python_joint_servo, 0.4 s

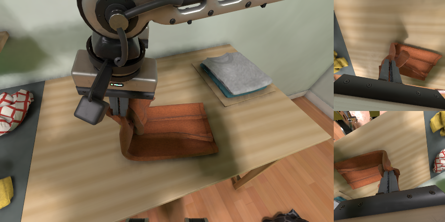R joints 108 7 -93 110 -84 72 -81, 319 94 1008, 12 22 -97, -10 97 21, 2. L joints 109 22 -109 85 -70 91 65, 463 109 993, -10 14 -99, 10 -98 -15, 6. Torso joints 396. Base. Head 0 52. Camera 115 0 1262, 62 0 -79, 0 -100 0
right.servo_j([1.878, 0.114, -1.627, 1.916, -1.458, 1.261, -1.414])
right.gripper.move(0.002)
left.servo_j([1.905, 0.379, -1.894, 1.476, -1.221, 1.586, 1.126])
left.gripper.move(0.006)
torso.move(0.396)
base.move(0.000, 0.000, 0.000)
head.move(-0.001, 0.906)

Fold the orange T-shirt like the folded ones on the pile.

right.servo_j([1.874, 0.088, -1.621, 1.895, -1.455, 1.262, -1.434])
right.gripper.move(0.003)
left.servo_j([1.912, 0.419, -1.900, 1.508, -1.224, 1.584, 1.141])
left.gripper.move(0.005)
base.move(0.000, 0.000, -0.016)
